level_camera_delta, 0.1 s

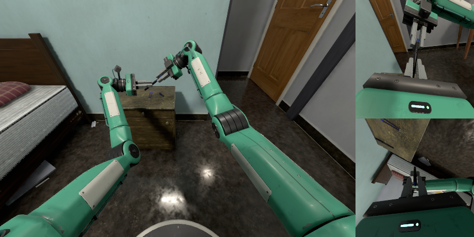R -97 272 651, -78 62 7, 34 52 -78, 16. L -151 306 651, 96 9 27, 22 39 -90, 10. Camera 984, 0 64 76, 100 0 0

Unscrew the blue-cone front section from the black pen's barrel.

R499500500455535504500 L500500500500500500496
